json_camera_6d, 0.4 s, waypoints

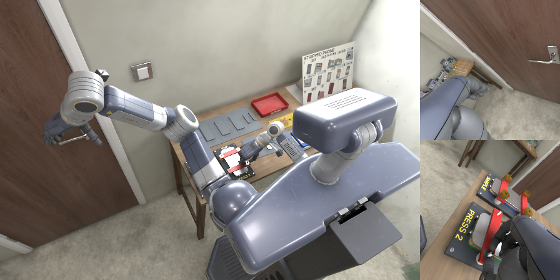R 185 116 1206, -4 60 80, -93 26 -25, 6, tips 17 31 107, 18 61 108, 6 44 68, -10 41 60, -21 40 54. L -369 -4 675, -4 60 80, 98 17 -8, 96, tips 15 12 123, 21 -106 124, 4 -106 125, -13 -107 122, -28 -104 102. Base. Camera 1919, 4 -60 -80
{"right": {"position": [0.185, 0.116, 1.206], "rotation": [0.358, 0.755, -0.549, -0.933, 0.262, -0.247], "gripper": 0.006, "thumb": [0.017, 0.031, 0.107], "index": [0.018, 0.061, 0.108], "middle": [0.006, 0.044, 0.068], "ring": [-0.010, 0.041, 0.060], "little": [-0.021, 0.040, 0.054]}, "left": {"position": [-0.369, -0.004, 0.675], "rotation": [0.183, -0.783, 0.595, 0.982, 0.169, -0.080], "gripper": 0.096, "thumb": [0.015, 0.012, 0.123], "index": [0.021, -0.106, 0.124], "middle": [0.004, -0.106, 0.125], "ring": [-0.013, -0.107, 0.122], "little": [-0.028, -0.104, 0.102]}, "base": [0.000, 0.000, 0.000]}

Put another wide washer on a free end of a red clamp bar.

{"right": {"position": [0.185, 0.116, 1.207], "rotation": [0.358, 0.755, -0.549, -0.933, 0.262, -0.247], "gripper": 0.010, "thumb": [0.017, 0.028, 0.107], "index": [0.018, 0.064, 0.108], "middle": [0.006, 0.044, 0.068], "ring": [-0.011, 0.041, 0.060], "little": [-0.022, 0.040, 0.054]}, "left": {"position": [-0.369, -0.004, 0.675], "rotation": [0.183, -0.783, 0.595, 0.982, 0.169, -0.080], "gripper": 0.096, "thumb": [0.015, 0.012, 0.123], "index": [0.021, -0.106, 0.124], "middle": [0.004, -0.106, 0.125], "ring": [-0.013, -0.107, 0.122], "little": [-0.028, -0.104, 0.102]}, "base": [0.000, 0.000, 0.000]}
